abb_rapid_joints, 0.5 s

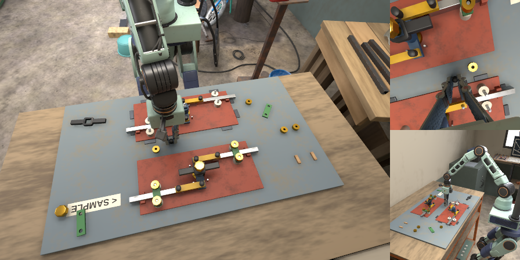R joints 17 42 18 100 -18 41 10, 537 -33 37, 0 0 -100, 1 -100 0, 14. Torso joints 322. Base. Camera 863 -27 615, -51 12 -85, 20 98 2
MoveAbsJ [16.9,42.4,17.7,99.8,-18.2,40.9,9.7], vmax, fine, tool0;
g_MoveTo 14.3;
Set_torso [322.2];
Set_base [0.0,0.0,0.0];

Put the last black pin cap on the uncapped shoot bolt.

MoveAbsJ [20.2,33.0,20.1,107.6,-16.1,42.5,8.2], vmax, fine, tool0;
g_MoveTo 7.0;
Set_base [0.0,0.1,0.0];
